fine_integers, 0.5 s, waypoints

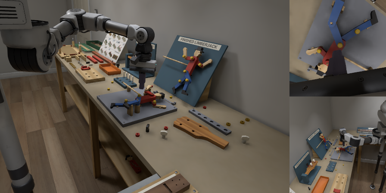R 639 -101 115, -4 -3 -100, -60 80 0, 0. Base. Camera 122 -712 440, 60 68 -43, 77 -64 5
63856,-10149,11511,9863,-29322,284,0,0,0,0

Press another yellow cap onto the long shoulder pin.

68019,-10147,11738,-2436,-30108,-131,2600,11,-7,-1
